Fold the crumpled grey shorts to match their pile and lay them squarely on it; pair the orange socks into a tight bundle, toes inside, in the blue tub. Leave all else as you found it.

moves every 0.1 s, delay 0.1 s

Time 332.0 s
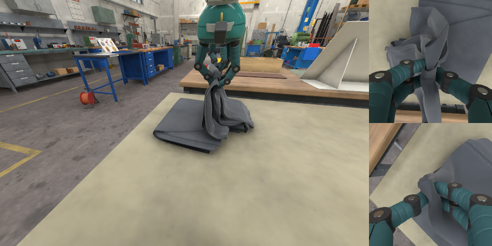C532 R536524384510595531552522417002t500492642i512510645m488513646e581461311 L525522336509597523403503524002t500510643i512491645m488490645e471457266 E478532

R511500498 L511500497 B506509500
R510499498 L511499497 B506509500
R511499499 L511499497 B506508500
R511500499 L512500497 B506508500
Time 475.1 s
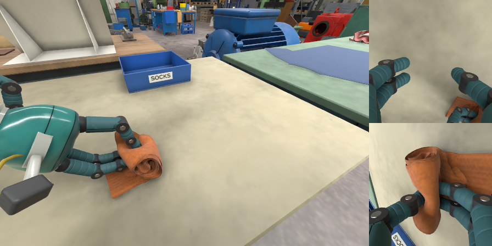C542 R480552287560569540443573462008t500487644i512513645m488513645e501469287 L427536287500600500557500582054t500536645i512465647m488465647e392462222 E472542

hold
R500500500
hold
hold
R499500499498500502500
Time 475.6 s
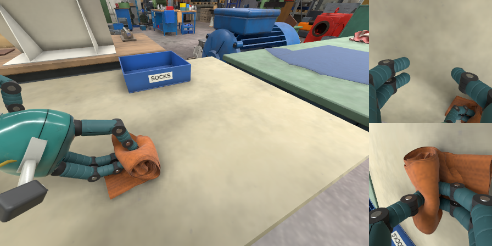C542 R479552286560569541443573461008t500487644i512513645m488513645e501470286 L427536287500600500557500582054t500536645i512465647m488465647e392462222 E472542

R498499499497500505500t500524487i500483492m500482492
R498499499496500506500t500519491i500487495m500486495
R498499498496500506500t500516493i500489496m500488496
R498499498496500506500t500511496i500493498m500492498
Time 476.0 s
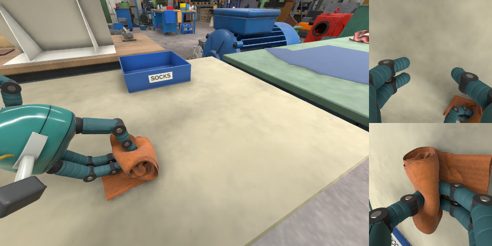C542 R478552286555575538438567458009t500487644i512513645m488514645e503468289 L427536287500600500557500582054t500536645i512465647m488465647e392462222 E472542

R498498498495500507500t500500499i500501500m500500499
R498498498495500507500t500492501i500507501m500506501
R497498499495500508500
R497498499495500508500t500490501i500508501m500508501
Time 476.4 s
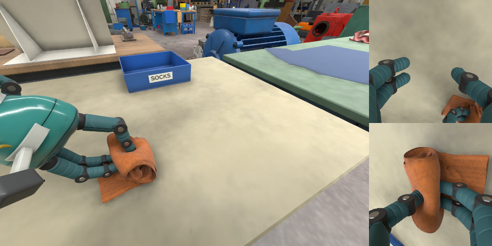C542 R477552285547582532432557454019t500482645i512518646m488518646e506465294 L427536287500600500557500582054t500536645i512465647m488465647e392462222 E472542

R498498499494500508500t500492500
R498499499494500508500t500491500i500505500m500505500e512493512
R497499499494501509500t500496500i500504500m500504500
R497498498495501508500i500503500m500503500
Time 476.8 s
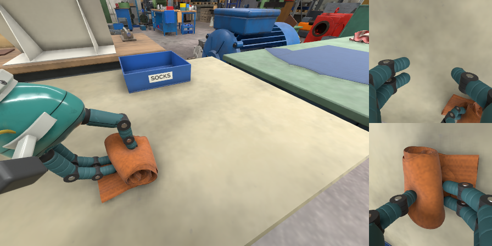C542 R476551284537590525426544449035t500472645i512525647m488525647e512463299 L427536287500600500557500582054t500536645i512465647m488465647e392462222 E472542

R498498499495500508500t500498500i500504500m500504500
R498499499495500508500
R498499499494500508500
R498500498495500507500
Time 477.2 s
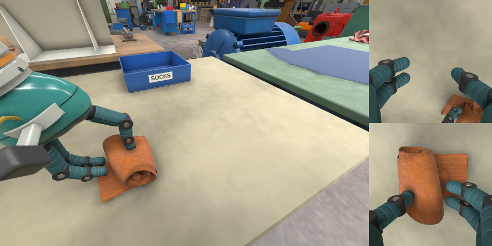C542 R474551283525595517421531447041t500470645i512528647m488528647e517461304 L427536287500600500557500582054t500536645i512465647m488465647e392462222 E472542

R498501498496500506500i500501500m500501500
R497502498497500505500
R497502499497500505500
R497502499497500505500
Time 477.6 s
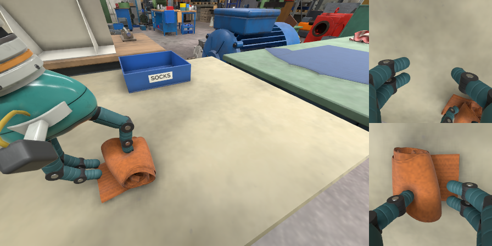C542 R473551282517598512419521445043t500469645i512529647m488529647e522461307 L427536287500600500557500582054t500536645i512465647m488465647e392462222 E472542

R497502498497500505500
R497502498497500505500
R497502499497500504500
hold
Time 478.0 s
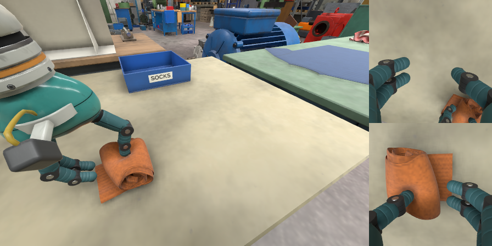C542 R471552281510599507418512445043t500469645i512529647m488529647e525463309 L427536287500600500557500582054t500536645i512465647m488465647e392462222 E472542

R500501499499500501500
hold
Rt500501501
R500499500t500499501i500502500m500502500
R500495500499500501500
